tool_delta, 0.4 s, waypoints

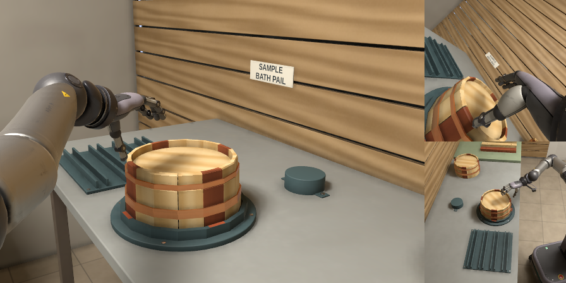R -131 214 742, 26 84 47, 41 -54 74, 81, tips 13 -10 103, 17 89 104, 3 90 105, -11 90 102. Base. Camera 380, 0 29 96, 100 0 0

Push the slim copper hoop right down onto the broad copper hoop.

R481487439518500500500t500501500i500500500m500500500r500500500
